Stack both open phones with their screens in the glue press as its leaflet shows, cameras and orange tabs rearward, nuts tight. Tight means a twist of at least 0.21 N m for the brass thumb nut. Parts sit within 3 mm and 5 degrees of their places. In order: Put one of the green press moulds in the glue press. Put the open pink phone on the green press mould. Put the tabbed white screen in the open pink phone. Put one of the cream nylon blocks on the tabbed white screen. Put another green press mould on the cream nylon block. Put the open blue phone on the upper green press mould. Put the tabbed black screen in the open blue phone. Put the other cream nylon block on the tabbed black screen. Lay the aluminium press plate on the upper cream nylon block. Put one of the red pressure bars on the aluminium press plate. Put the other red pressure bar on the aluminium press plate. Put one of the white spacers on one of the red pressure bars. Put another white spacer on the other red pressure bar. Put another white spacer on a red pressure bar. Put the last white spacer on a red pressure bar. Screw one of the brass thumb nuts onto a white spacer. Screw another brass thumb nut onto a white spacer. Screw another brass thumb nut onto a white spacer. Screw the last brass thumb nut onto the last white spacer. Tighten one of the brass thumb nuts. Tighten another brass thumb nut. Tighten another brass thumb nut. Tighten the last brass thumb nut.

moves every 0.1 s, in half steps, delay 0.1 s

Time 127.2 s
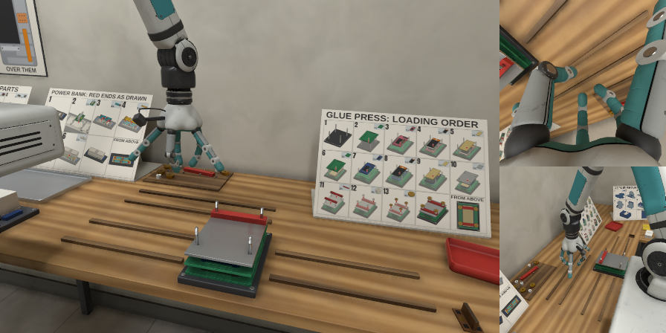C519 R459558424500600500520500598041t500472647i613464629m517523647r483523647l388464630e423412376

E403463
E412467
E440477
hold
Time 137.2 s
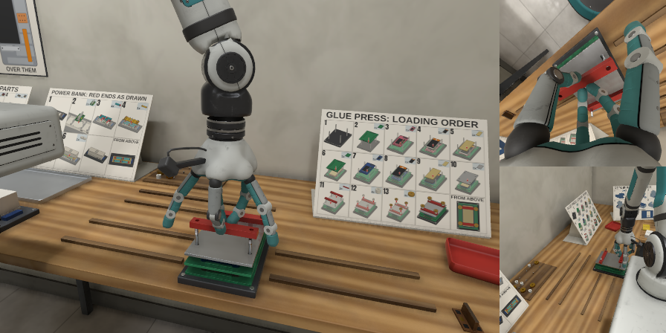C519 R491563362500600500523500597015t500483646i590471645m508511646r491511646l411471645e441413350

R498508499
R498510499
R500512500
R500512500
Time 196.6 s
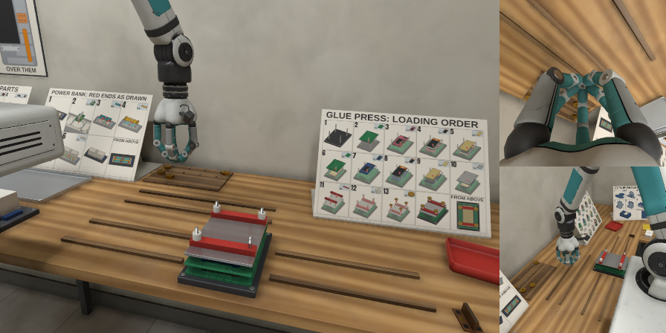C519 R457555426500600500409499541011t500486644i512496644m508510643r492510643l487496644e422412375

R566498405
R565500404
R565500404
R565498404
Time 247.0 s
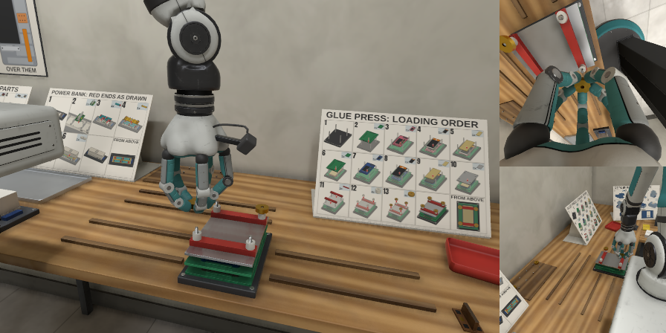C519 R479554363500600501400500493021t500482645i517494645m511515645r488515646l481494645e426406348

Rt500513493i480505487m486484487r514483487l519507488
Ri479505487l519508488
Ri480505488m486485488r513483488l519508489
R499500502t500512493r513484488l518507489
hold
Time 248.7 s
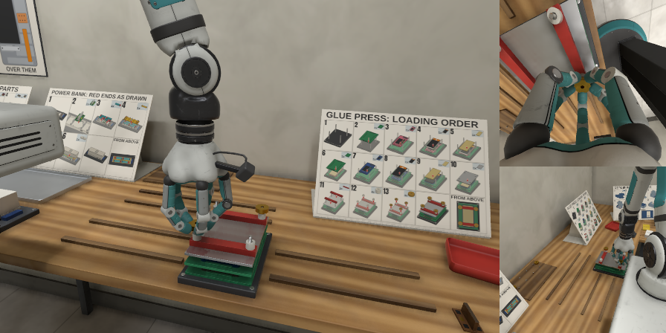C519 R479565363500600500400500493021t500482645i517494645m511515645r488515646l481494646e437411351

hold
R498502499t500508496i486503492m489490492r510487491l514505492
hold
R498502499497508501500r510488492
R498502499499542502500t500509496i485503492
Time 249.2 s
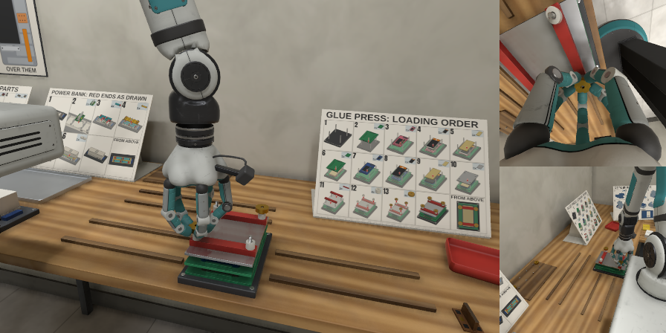C519 R479566363500600500400500493021t500482645i517494645m511515645r488515646l481494645e437411352

R498502499500580500500t500509495m489489491r511487491l514506492
R498502499500598500500
R498502499500602500500m489490492r510487492l513506493
R498502499500602500500
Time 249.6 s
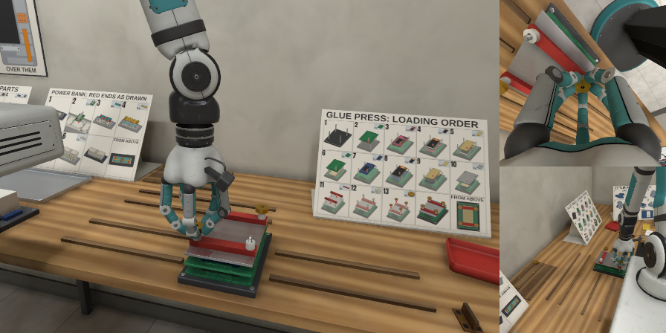C519 R479566363500600500409500542021t500482645i517494645m512515645r489516646l481494645e437411352

R500502500500602500500t500509495i484503491m487489491r510486490l515506492
R500502500500602500500i484504491r510485490
R500502500500602500500
R500502500500602500500t500510495i483504490m486488490r511485490l516505491
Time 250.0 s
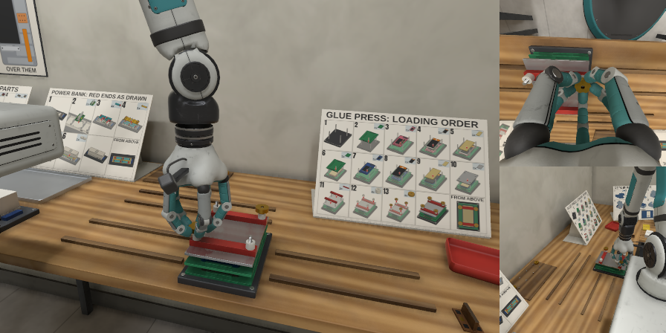C519 R479566363500600500465500594021t500483645i517494645m512515645r489516646l481494645e437411352

R500500500499602502500
R500500500500602500500
R500502500500602500500
R501502498500602500500m486489491l515506492
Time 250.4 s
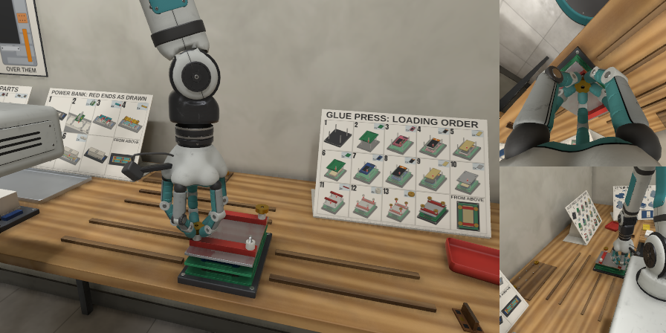C519 R479566364500600500541500591021t500482645i517494645m511515645r489515646l482494645e437411352

R501500498500602500500
R501500498500602500500t500509495i484504491m487489491r510486491l514506492
R501502498500602500500
R501500498500602500500
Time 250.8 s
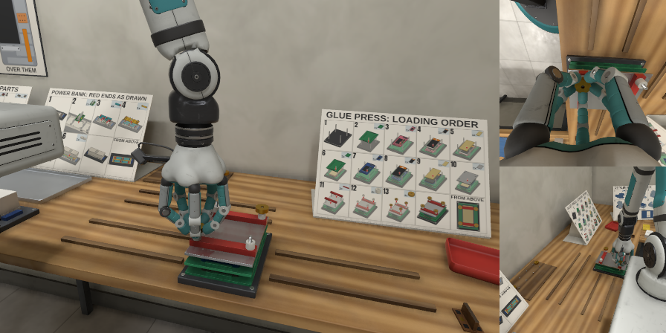C519 R479566364500600499593500537021t500482645i517494645m512515645r489515646l482494645e437411352

R501500498500600500500
R501502498501600498500
R501500498501602498500
R501500498500602500500
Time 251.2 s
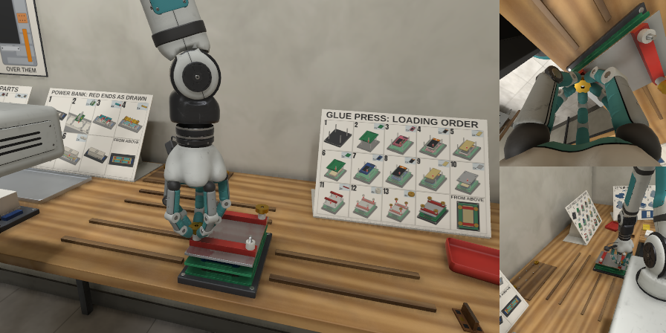C519 R479566364500600500593500462021t500482645i517494645m512515645r489515646l482494645e437411352

R501500498500602500500
R499500497500602500500
R499500497500602500500
R499500497500602500500
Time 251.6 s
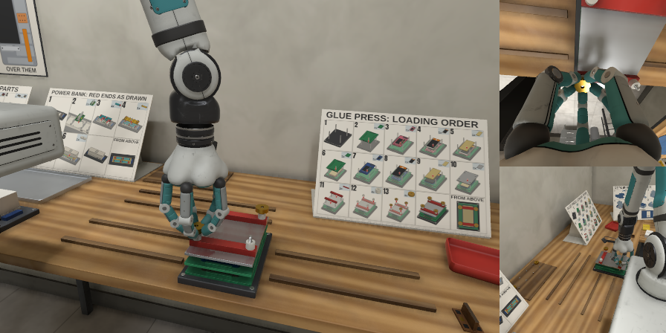C519 R479566364500600500540500408021t500482645i517494645m511515645r489515646l481494645e438411352

R499500497500602500500
R499500497500602500500
R499500497500602500500t500506497i491502495m492494495r506492495l508503495
R499500497500602500500t500501500i499500500m499499500r501499500l501500500
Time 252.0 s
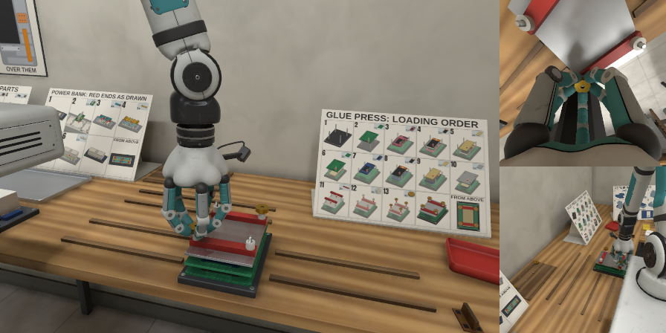C519 R479566364500600500464500407021t500482645i517494645m511515645r489515646l481494645e438411352

R499500497498590499500t500499500i501500500m500501500r500501500l499500500
R498500499498552499500m500501500
R498502499500516500500t500499499i501500499m500501499r500500499
Ri501500500m500501500r499500500l500500499
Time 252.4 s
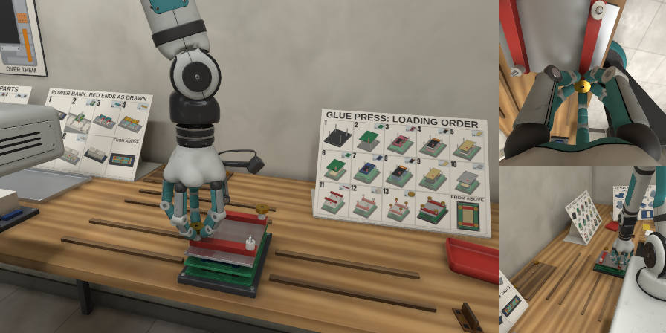C519 R479566363500600500416500445024t500480646i518493646m512516646r488517646l479493646e438411352

R498500499500500500500t500498500i503499500m501502500r498502500l498499500
Rt500498500i502499500
Rt500498500l498499500
R500498500500490500500i501500500m501501500l499500500
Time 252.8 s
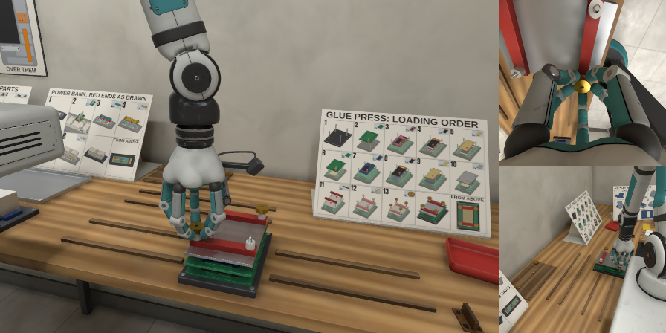C519 R479566363500600500416500446028t500478645i520493645m513517646r486518646l478493646e438411352

R500498500500454500500t500499500i502500500m501502500r499501500
R500498500500416500500t500498501i503500501m501502501l499500501
R500498500500402500500m501502501r499501501
R500498500500400500500
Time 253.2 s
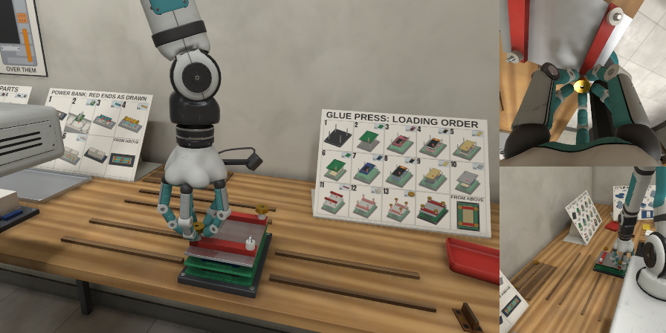C519 R479566363500600500439500421031t500477645i522493646m514519646r486519646l477492646e438411352

R500498500500400500500
R498498499500400500500
R498498499500400500500
R500498500502400501500
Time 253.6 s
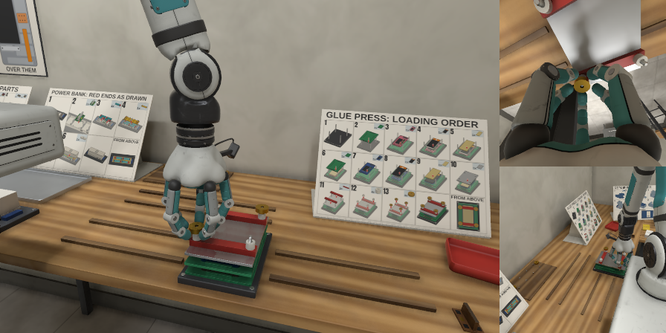C519 R479566363500600500512500401033t500475646i523493646m515520646r485520647l476492647e437411352

R500500500502400501500
R498500499500400500500
R498498499500400500500
R500498500500400500500
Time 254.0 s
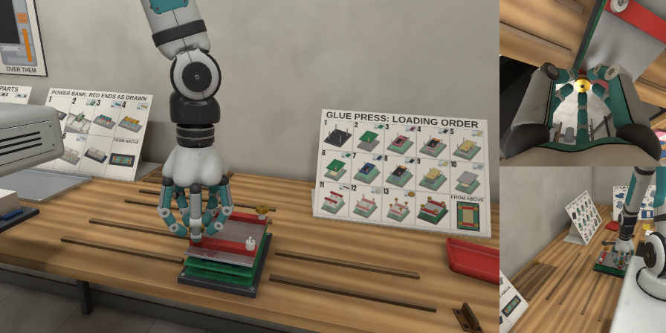C519 R479566363500600500578500437033t500475646i523493646m515520646r485520647l476492647e437411352

R500500500500400500500
R500500500500400500500
R500498500500400500500
R498498499500400500500
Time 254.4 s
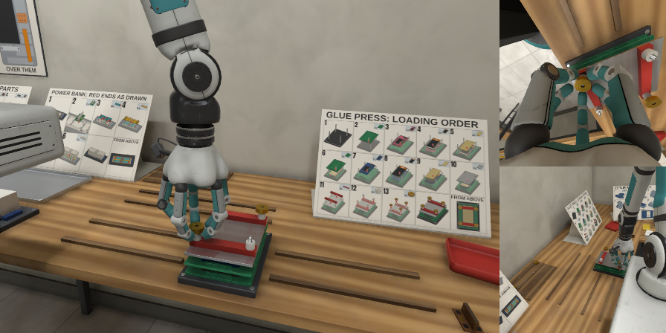C519 R479566363500600500600500509033t500475646i523493646m515520646r485520647l476492647e437411352

R498500499500400500500
R500500500500400500500
R500498500500400500500
R498498499500400500500
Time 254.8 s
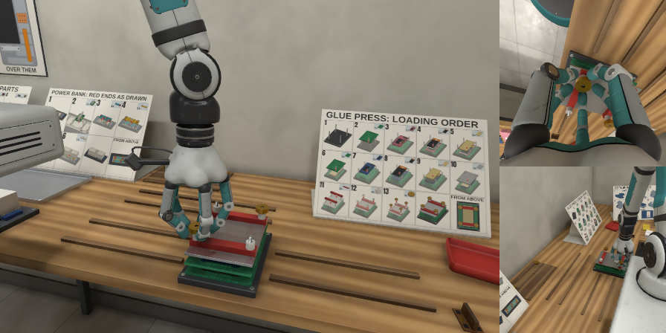C519 R479566363500600500565500576033t500475646i523493646m515520646r485520647l476492647e437411352

R498500499500400500500
R500500500500400500500
R500498500500400500500
R497498501500400500500
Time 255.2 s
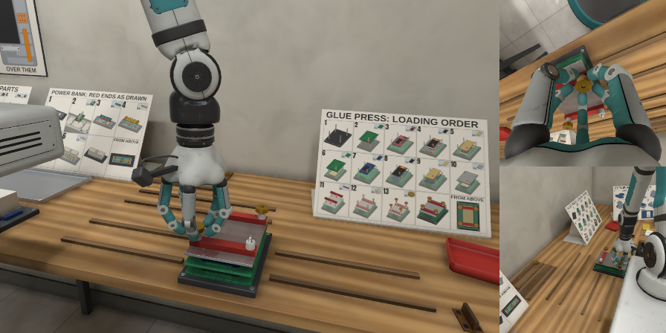C519 R479566363500600500493500600033t500475646i523493646m515520646r485520647l476492647e438411352

R497500501500400500500
R500500500500400500500
R500498500500400500500
R498498499500400500500t500503500i497501500m498498500r503497499l503501500
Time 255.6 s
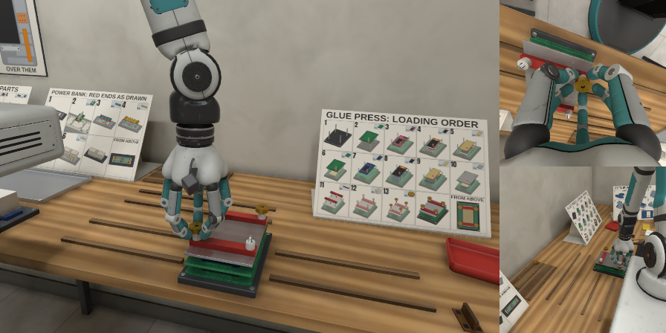C519 R479566364500600500425500567033t500475646i523493646m515520646r485520647l476492647e437411352

R498500499500400500500t500504500i496501500m497496500r504496500l505502500
R500500500500414500500t500504500i496501500m497496500r504496500
R500498500500452500500t500504500i496501500m497496500r503496500l505502500
Rt500501500i498500500m499498499r502498499l503501499
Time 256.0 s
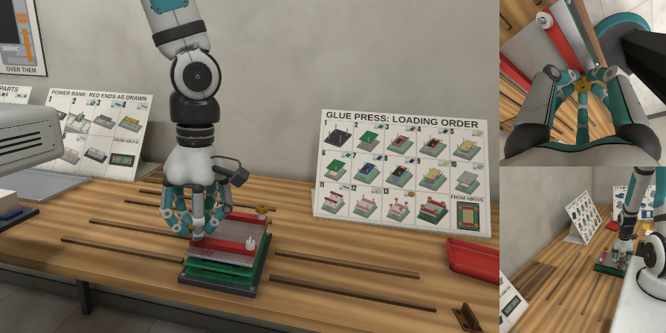C519 R479566364500600499400500500026t500479646i520494646m513517647r488517647l480494647e437411352

Rt500504497i492502496m495493495r506493495l509503495
Rt500511494i484505490m490486490r511486489l517505490
R501500498500512500500t500515491i478507485m487482486r515481485l522507485
R501498498501550498500i479507486r514482486l521507486
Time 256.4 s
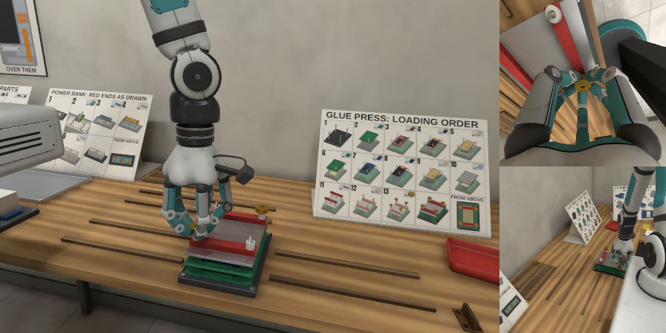C519 R479566364500600499400500494022t500481645i519494646m511515646r488515646l482494646e438411352

R498496499501586498500i480507487
R498496499500600500500t500512493i481508488l521505487
R500496500500600500500
R500496500500600500500l521504487
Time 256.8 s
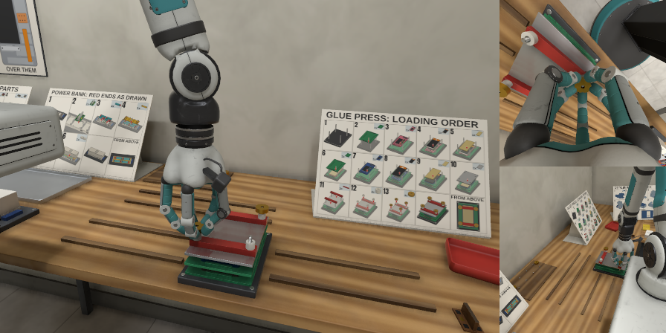C519 R479566364500600500412500547021t500482645i518493645m511514645r489515646l482495645e438411352

R501496498500600500500
R501496498500600500500
R500496500500600500500
R500496500500600500500
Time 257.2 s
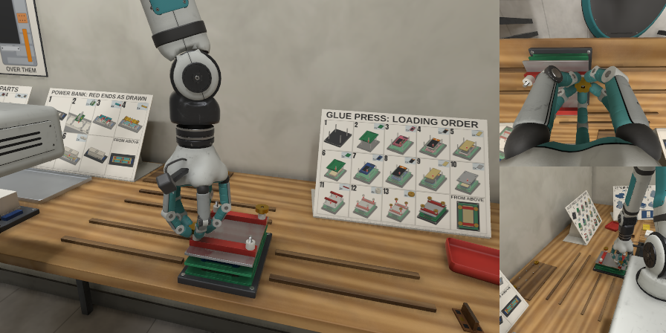C519 R479566364500600500469500595021t500482645i518493645m511515645r489515646l483495645e438411352

R500496500500600500500t500513493i481509487m486484488r514483487
R500496500500600500500
R500498500500600500500
R500498500500600500500
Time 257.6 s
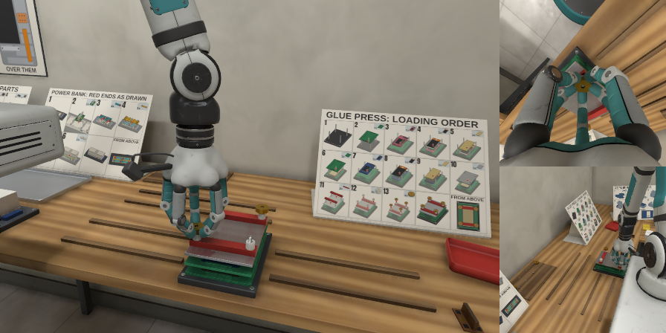C519 R479566364500600500544500590021t500482645i518494645m511515645r489514646l483495645e438411352

R500496500500602500500
R501496498500602500500
R501498498500600500500
R500498500500600500500
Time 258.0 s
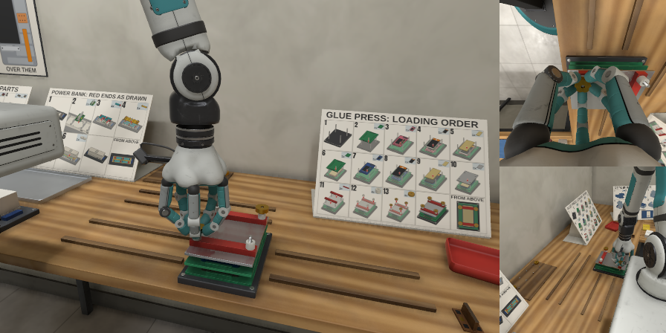C519 R479566364500600500595500533020t500482645i518494645m511515645r489514646l483494645e438411352

R500496500500600500500
R500498500500600500500
R500498500500600500500
R501496498500600500500
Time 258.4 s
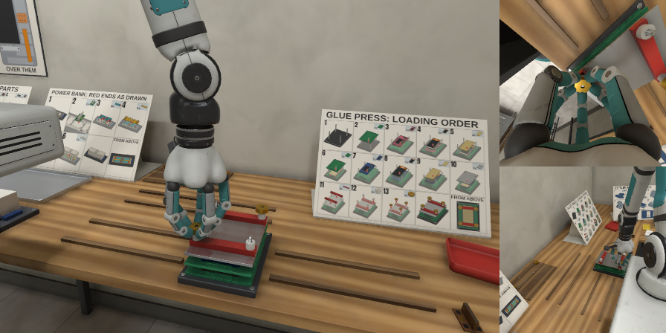C519 R479566364500600500591500457020t500482645i518494645m511514645r488514646l483494646e438411352

R501498498500600500500
R500498500498600499500
R500496500498600499500
R501498498500600500500
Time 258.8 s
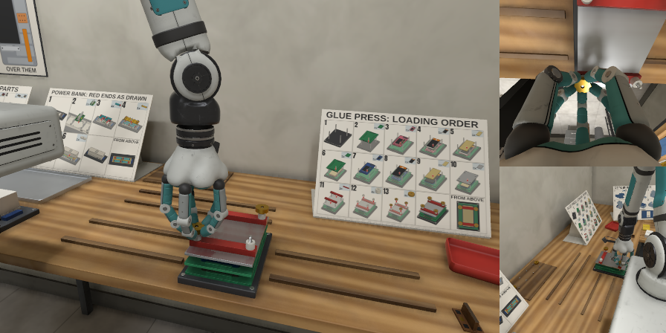C519 R479566364500600500535500406020t500482645i518494645m511514645r488514646l483494646e438411352

R501498498500600500500
R500496500500600500500i482509489m488485489r515485488l520504488
R500498500500600500500t500506497i491505495m494492495r507493495l510502495
R501498498500602500500t500499500i500499500m500499500r500499500l500500501
